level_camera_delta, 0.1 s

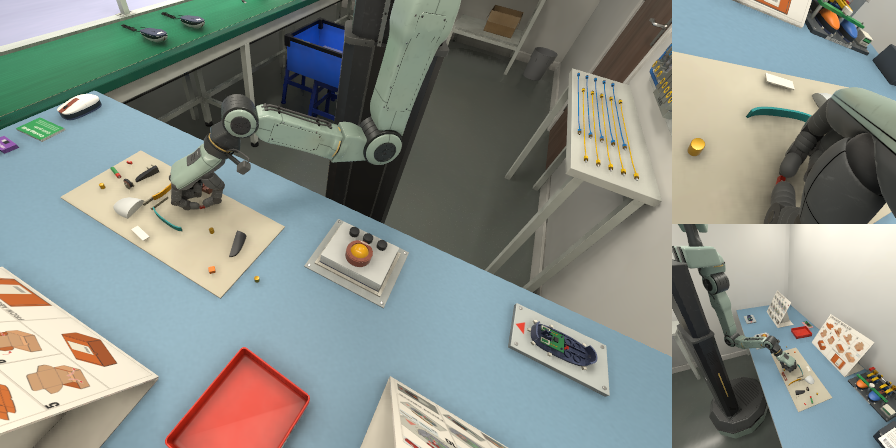R -272 612 537, 0 100 0, -95 0 -32, 0, tips 22 41 129, 25 68 131, 8 52 83, -14 49 73. Base. Camera 621, 9 76 64, 99 -11 0

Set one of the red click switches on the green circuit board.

R500486500500500500501t500504498i500497498m500500497r500500498 B500500500
